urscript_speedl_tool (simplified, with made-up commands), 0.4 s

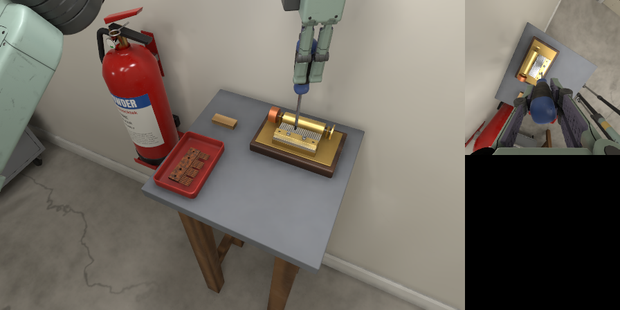R 105 310 431, 0 100 0, 4 0 -100, 28. Base. Camera 547, -4 78 62, 100 5 0

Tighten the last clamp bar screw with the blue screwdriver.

speedl(in_tool([0.019, 0.009, -0.004, -0.01, 0.00, -2.15]), a=5)
rq_move(255)
set_base([0.000, 0.000, 0.000])
